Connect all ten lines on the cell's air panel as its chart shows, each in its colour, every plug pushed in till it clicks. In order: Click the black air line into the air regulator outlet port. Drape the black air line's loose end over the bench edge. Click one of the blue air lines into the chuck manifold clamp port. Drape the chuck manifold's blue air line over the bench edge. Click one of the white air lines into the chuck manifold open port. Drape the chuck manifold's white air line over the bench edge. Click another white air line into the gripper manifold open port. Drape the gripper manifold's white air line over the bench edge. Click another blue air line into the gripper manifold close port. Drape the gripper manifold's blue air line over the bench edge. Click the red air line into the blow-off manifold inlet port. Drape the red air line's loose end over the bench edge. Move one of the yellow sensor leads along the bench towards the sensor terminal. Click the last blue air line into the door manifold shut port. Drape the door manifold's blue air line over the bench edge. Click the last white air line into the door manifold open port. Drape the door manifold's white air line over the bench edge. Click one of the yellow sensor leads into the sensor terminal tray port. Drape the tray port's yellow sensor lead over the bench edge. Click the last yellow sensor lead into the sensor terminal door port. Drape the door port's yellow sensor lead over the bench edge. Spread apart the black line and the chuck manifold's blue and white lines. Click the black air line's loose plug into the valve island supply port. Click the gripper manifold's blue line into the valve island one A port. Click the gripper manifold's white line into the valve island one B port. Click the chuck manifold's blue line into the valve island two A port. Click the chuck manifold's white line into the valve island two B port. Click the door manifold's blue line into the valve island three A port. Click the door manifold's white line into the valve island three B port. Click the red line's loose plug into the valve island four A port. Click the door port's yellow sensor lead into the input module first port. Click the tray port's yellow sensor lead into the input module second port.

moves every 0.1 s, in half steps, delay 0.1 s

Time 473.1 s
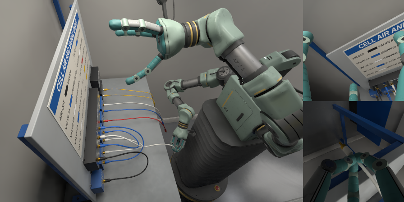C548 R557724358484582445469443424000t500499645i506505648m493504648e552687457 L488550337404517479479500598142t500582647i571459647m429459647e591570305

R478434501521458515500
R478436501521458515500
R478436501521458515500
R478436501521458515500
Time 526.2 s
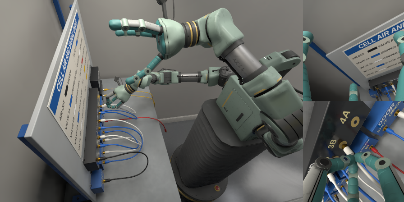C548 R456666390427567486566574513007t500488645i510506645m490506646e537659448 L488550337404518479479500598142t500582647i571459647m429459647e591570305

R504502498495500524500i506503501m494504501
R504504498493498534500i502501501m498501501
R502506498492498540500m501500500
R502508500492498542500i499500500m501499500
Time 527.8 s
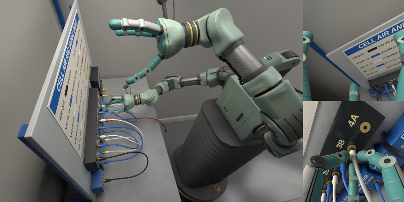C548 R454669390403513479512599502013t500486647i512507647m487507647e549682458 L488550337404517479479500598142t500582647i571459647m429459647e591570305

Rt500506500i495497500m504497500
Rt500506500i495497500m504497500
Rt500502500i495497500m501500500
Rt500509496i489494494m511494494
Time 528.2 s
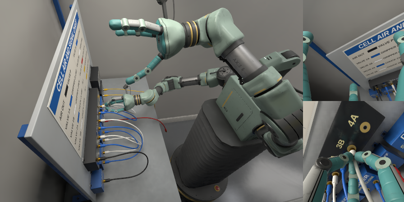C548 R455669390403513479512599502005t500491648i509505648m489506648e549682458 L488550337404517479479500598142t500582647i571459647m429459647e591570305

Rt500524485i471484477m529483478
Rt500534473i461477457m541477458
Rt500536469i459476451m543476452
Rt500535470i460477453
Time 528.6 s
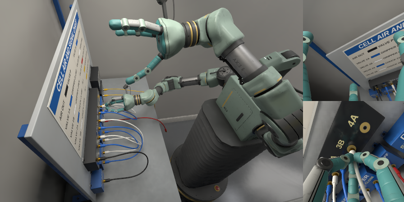C548 R454669390403513480512599502001t500494646i507503646m490506647e549682458 L488550337404517479479500598142t500582647i571459647m429459647e591570305

R500494496m542476453
R496492494t500531476i463480462m539477462
R492492494t500528480i466482468m536479468
R488492494t500531476i463480462m539477462
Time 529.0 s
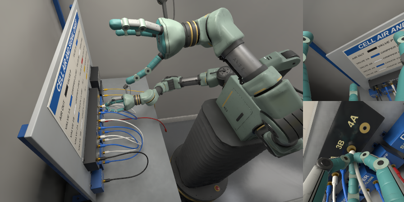C548 R454668390403513480513599502001t500494646i507503646m491506647e549682458 L489550338404517479479500598142t500582647i571459647m429459647e591570305

R486494493t500533472i461478456m541476456
R484494493t500535470i460478453m542475453
R482494493
R478494493
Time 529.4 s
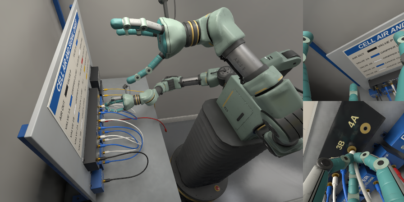C548 R454668390403513480513599502000t500494646i507503646m491506646e548681457 L489550338404517479479500598142t500582647i571459647m429459647e591570305

R476494493t500534471
R480494493
hold
hold
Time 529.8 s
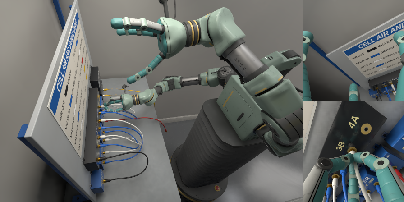C548 R453668390403513480513599502000t500494646i507503646m491506646e548680457 L489550338404517479479500598142t500582647i571459647m429459647e591570305

hold
R488498496
R494498498i460478455m542475455
R496500500t500525481i468483469m534480469
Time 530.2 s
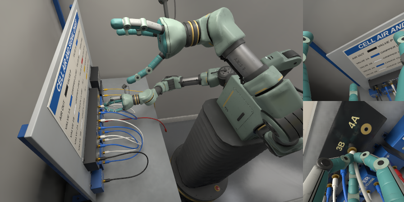C548 R453668390403513480513599502000t500494646i507503646m491506646e548681457 L489550338404517479479500598142t500582647i571459647m429459647e590570305

R498500498t500505494i489495490m513492490
R498500498t500489500i507505499m495503499
R500498498t500487501i510508501m493505501
R502498500t500487503i510509503m492506502
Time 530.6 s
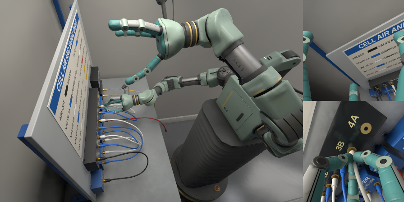C548 R452669389403513479513599502012t500485645i512506645m488507645e548681457 L488550337404518479479500598142t500582647i571459647m429459647e591570305

Ri506505502m493505502
Rt500499500i501501500m495503501
Rt500502500i499499500m499500500
Rm501499500
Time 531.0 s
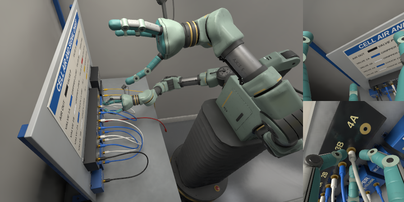C548 R452669390403513480512599502025t500480647i517510647m481511647e548681458 L488550337404517479479500598142t500582647i571459647m429459647e591570305

Rm502498500
hold
R504494500t500498500i502501500m499500500
R508488500
R514478501
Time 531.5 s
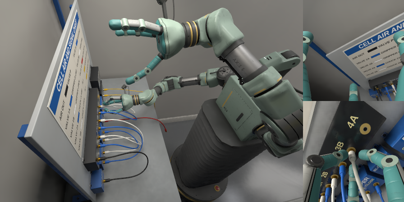C548 R453669390403513480512599502025t500479647i518510647m482510647e548681458 L488550337404517479479500598142t500582647i571459647m429459647e591570305

R520466503
R528456505498500498500
R534448507494500492500
R540448510487500485500
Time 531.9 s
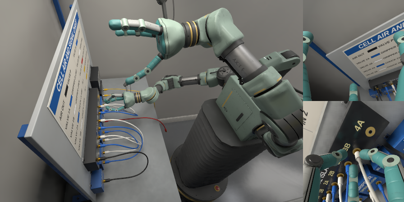C548 R456662391403514479514599501026t500479647i518511647m482511647e548679459 L488550337404517479479500598142t500582647i571459647m429459647e591570305

R543454514481502477500e494486502
R545460518475502471500e496490500
R547466518471502467500e494486500
R547468518469502465500e492482502
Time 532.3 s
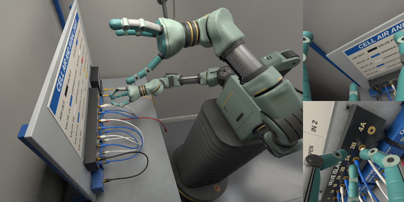C548 R464656394406526477529595488026t500479647i518511647m482510647e547677460 L488550337404517479479500598142t500582647i571459647m429459647e591569305

R547468518469502465500
R547470520470502463500
R549472520472504463500
R549478520472506463500
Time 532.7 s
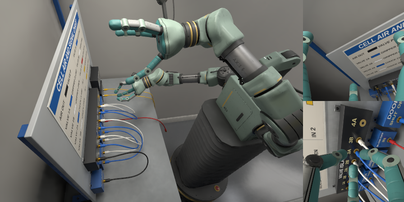C548 R472652397413541472548583470027t500479647i518511647m482510647e546673462 L488550337404517479479500598142t500582647i571459647m429459647e591570305

R551488520476510463500
R551498522478516463500
R553510522480520463500
R555518522482524463500
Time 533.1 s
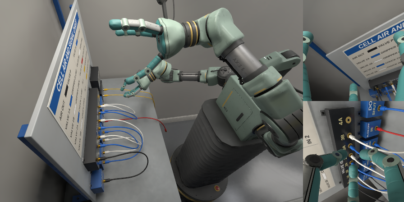C548 R480652401421555472561565455027t500479647i518511647m482510647e545667465 L488550337404517479479500598142t500582647i571459647m429459647e591570305

R555522522484524463500
R555522524484526461500
R555524524484524461500
R555524524484526461500
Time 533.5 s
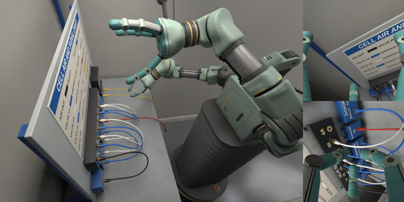C548 R490657406431569477566545439027t500479647i518511647m482510647e545661471 L488550337404517479479500598142t500582647i571459647m429459647e591570305

R555526524484526461500
R555524524484526461500e511468534
R555524524482524461500
R555524524484524461500
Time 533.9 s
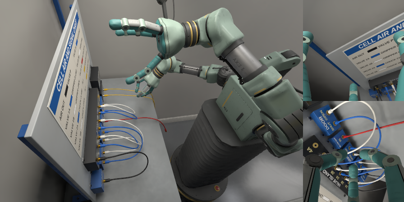C548 R500662410445581478563523426027t500479647i518511647m482510647e547654478 L488550338404517479479500598142t500582647i571459647m429459647e591570305

R555524526484526463500
R555526524484526463500
R555528522484526463500
R553534520481526465500
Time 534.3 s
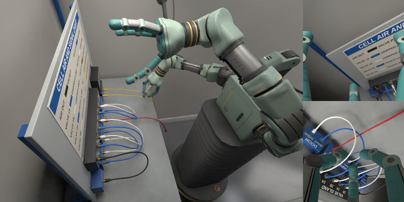C548 R509667415460589477553502416027t500479647i518511647m482510647e551650485 L488550338404517479479500598142t500582647i571459647m429459647e591570305

R553544516481528467500
R554554512481532471500
R554562506481534473500e533538529
R554568504479534475500e539548530
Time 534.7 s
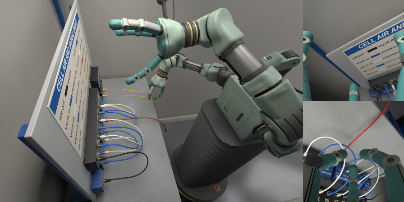C548 R518677417472592473536484408027t500479647i518511647m482510647e557653492 L488550338404517479479500598142t500582647i571459647m429459647e591570305

R554572502479536477500
R554574502479536477500
R554574500481536477500
R554574502479536477500
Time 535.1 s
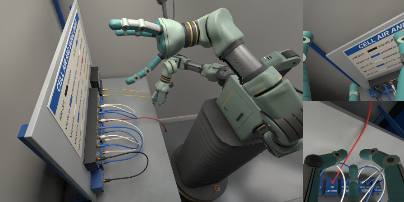C548 R527690418479592466512468406027t500479647i518511647m482510647e565661498 L488550337404517479479500598142t500582647i571459647m429459647e591569305

R554574502479536477500
R554574502479536477500
R554574502481536477500
R552572500481536477500e559534529
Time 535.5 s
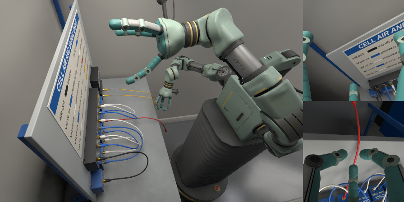C548 R536703418483590459486457411027t500479647i518511647m482510647e575667504 L488550338404517479479500598142t500582647i571459647m429459647e591570305

R552574500479536477500
R548574498479534479500
R542576496479532481500
R534576489479530485500
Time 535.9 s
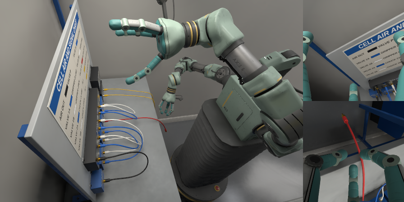C548 R545716418485586452463450422027t500479647i518511647m482510647e586672508 L488550338404517479479500598142t500582647i571459647m429459647e591570305

R525580483478528489500
R517576481478524493500
R513568481480520495500
R509554484484516497500
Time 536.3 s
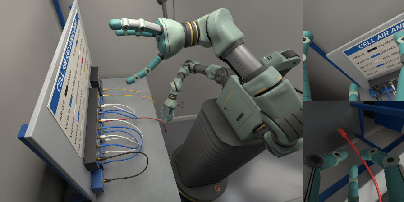C548 R548730415482580443448443436027t500479647i518511647m482510647e594679508 L488550337404517479479500598142t500582647i571459647m429459647e591570305

R507536486488512497500
R504520490
hold
R502502498
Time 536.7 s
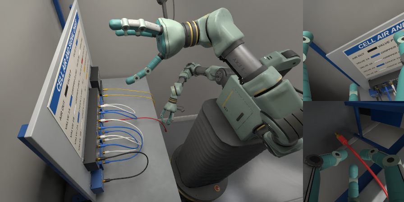C548 R548735413480577440444441442027t500479647i518511647m482510647e597683507 L488550337404517479479500598142t500582647i571459647m429459647e591570305

Re504508496
hold
hold
hold
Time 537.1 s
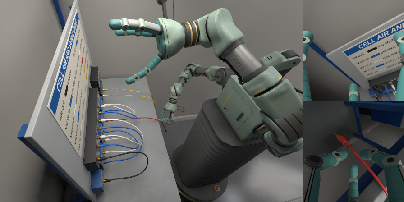C548 R548735413480577440444441442027t500479647i518511647m482510647e598684507 L488550338404517479479500598142t500582647i571459647m429459647e591570305

R502502496
R502510492498500502500
R503522488
R503532486496500502500
R503540484496502502500
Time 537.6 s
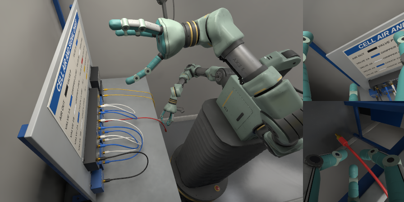C548 R548738412480577439445440442027t500479647i518511647m482510647e599687506 L488550337404517479479500598142t500582647i571459647m429459647e591570305

R503540484496502502500
R503534484496502502500
R503522488498500502500
R502512492
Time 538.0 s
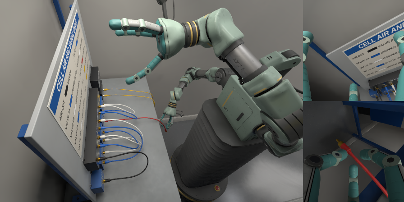C548 R548745409479575437445438444027t500479647i518511647m482510647e601692503 L488550337404517479479500598142t500582647i571459647m429459647e591570305

hold
hold
Rt500505500i496498500m504498500
Rt500506500i495497500m505497500
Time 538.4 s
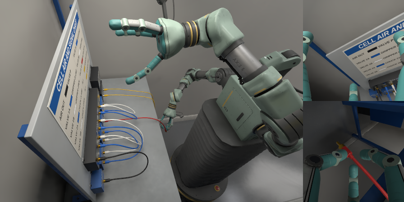C548 R548746409479575437445437444026t500479647i518511647m482510647e602692502 L488550337404517479479500598142t500582647i571459647m429459647e591570305

Rt500506500i495497500m505497500
Rt500506500i495497500m505497500
Rt500506500i495497500m505497500
Rt500506500i495497500m505497500
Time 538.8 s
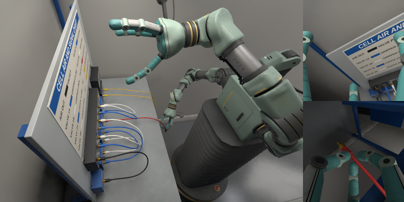C548 R548746409478575437445437444012t500487647i512507647m488507647e602692502 L488550337404517479479500598142t500582647i571459647m429459647e591570305

Rt500506499i495497499m506497499
Rt500506499i495497499m506497499
Rt500505500i494497499m506497499
Rt500505500i493497499m507497499
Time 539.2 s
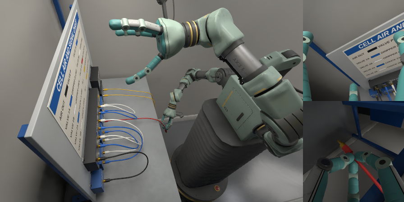C548 R548746409478575437445437444002t500494647i510505648m491505648e602692502 L488550337404517479479500598142t500582647i571459647m429459647e591570305

Rt500506499i494497498m503499498
Rt500516490i478488485m522488485
Rt500529478i463479465m538478465
Rt500537467i456475447m545474447
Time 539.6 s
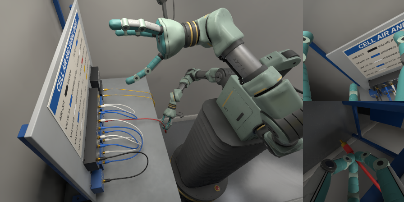C548 R548746409478575437445437444000t500496647i508504648m493504648e602692502 L488550337404517479479500598142t500582647i571459647m429459647e591570305

Ri457475449m543475449
hold
hold
R502488500500498502500
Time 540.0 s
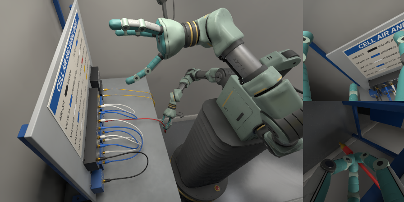C548 R548746409478575437445437444000t500497647i507504647m494504647e602692502 L488550337404517479479500598142t500582647i571459647m429459647e591570305

R504476500502498502500
R504456500506494504500
R504440500508492506500
R502422500512484510500
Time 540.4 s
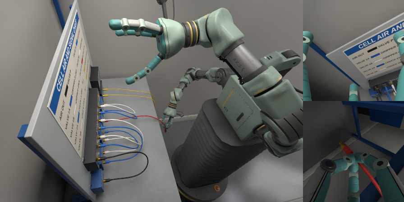C548 R549742409479576438447438442000t500497647i507504647m494504647e599689504 L488550338404517479479500598142t500582647i571459647m429459647e591570305

R500414500513480513500
R492412500515474517500
R486416499517470519500
R480420501519464521500
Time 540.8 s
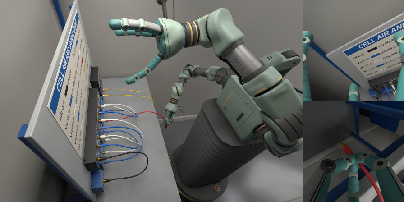C548 R548728409480579442460439432000t500497647i507505647m494504647e591682506 L488550337404517479479500598142t500582647i571459647m429459647e591570305

R476422501519462521500
R474424501519462521500e443470486
R474426501519462521500
R474426501519464521500
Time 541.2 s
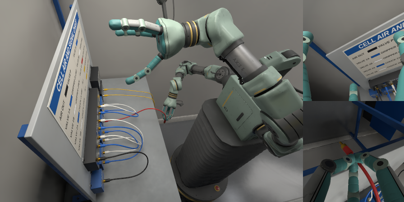C548 R543715410482583447484444419000t500497647i507505647m494504647e582676504 L488550337404517479479500598142t500582647i571459647m429459647e591570305

R474426501521464521500
R472428499521466523500
R470430499521468525500
R468434497523470527500
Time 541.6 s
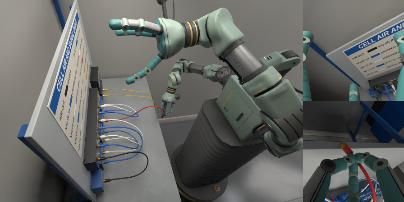C548 R538703410481587453509454412000t500497647i506505647m494503647e572669501 L488550338404517479479500598142t500582647i571459647m429459647e591570305

R464438496525474529500
R462442494525476533500
R460444494525478535500
R460444492525478535500
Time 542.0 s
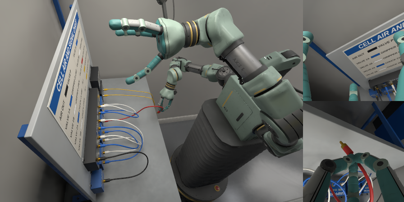C548 R531693410473588462531471409000t500497646i506505647m494503647e564664495 L488550337404517479479500598142t500582647i571459647m429459647e591570305

R458442492525480535500
R458442492525480535500
R460444494525480535500
R460444494525478535500e469486467
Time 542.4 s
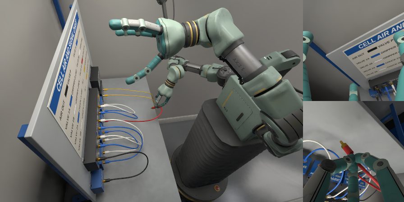C548 R523683410458586471546492412000t500497646i506505647m493503647e557658490 L488550337404517479479500598142t500582647i571459647m429459647e591570305

R460446494525480535500
R460444494525480535500
R460446494525480535500
R460444494525478535500
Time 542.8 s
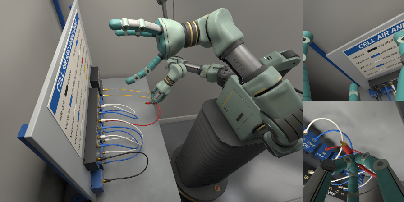C548 R515674409444580477556516419000t500497646i506506647m493503647e552656485 L488550337404517479479500598142t500582647i571459647m429459647e591570305

R460446494525478535500
R460444494525478535500
R460446496525478535500
R458450496525478533500
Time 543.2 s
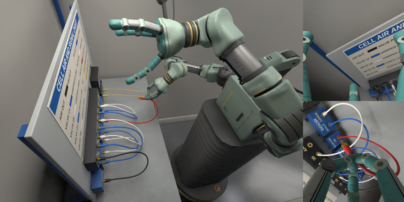C548 R508665409432570480560539431000t500497646i506506647m493503647e550655482 L488550337404517479479500598142t500582647i571459647m429459647e591570305

R454456496527478531500
R446464494529478527500
R438474493531476521500t500533472i460474455m542477454e489528470
R430484493535476516500i461475456m541477455e487528467
